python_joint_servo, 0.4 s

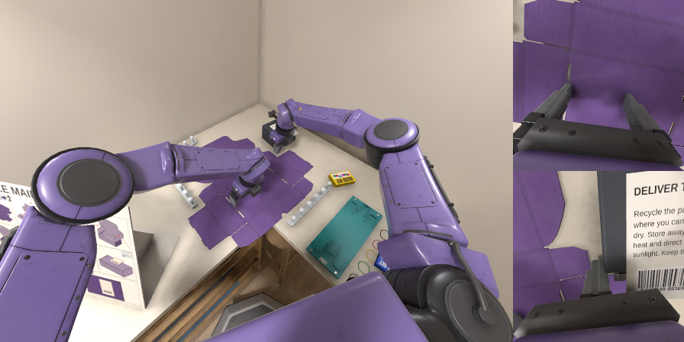R joints 99 35 59 60 91 73 -24, 665 -295 22, 16 6 -98, 39 -92 0, 0. L joints 114 -16 50 76 97 68 82, 486 -100 17, 19 8 -98, 40 -92 0, 94. Torso joints 681. Base. Head -18 50. Camera 121 -23 593, 61 -20 -77, -31 -95 0
right.servo_j([1.726, 0.607, 1.026, 1.042, 1.580, 1.271, -0.417])
right.gripper.move(0.000)
left.servo_j([1.982, -0.271, 0.879, 1.320, 1.696, 1.192, 1.440])
left.gripper.move(0.094)
torso.move(0.681)
base.move(0.000, 0.000, 0.000)
head.move(-0.314, 0.874)

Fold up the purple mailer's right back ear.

right.servo_j([1.711, 0.597, 1.027, 1.045, 1.578, 1.254, -0.395])
left.servo_j([1.963, -0.274, 0.869, 1.315, 1.692, 1.176, 1.448])
torso.move(0.680)
head.move(-0.315, 0.875)
